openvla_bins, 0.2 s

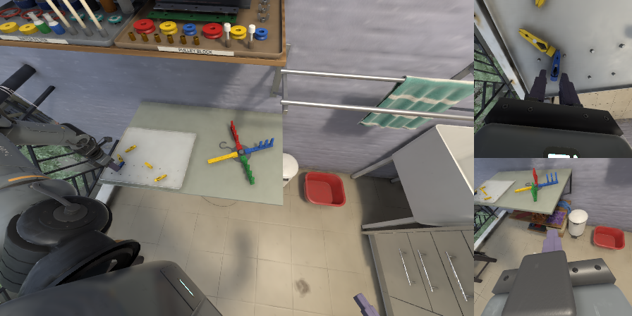R 348 400 444, -27 -57 77, 95 -27 14, 0. L -653 46 837, -3 50 87, 88 42 -21, 28. Base. Camera 806, 0 -45 -89

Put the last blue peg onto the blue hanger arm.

128 128 128 128 128 128 0 130 121 126 90 109 137 76 128 128 128
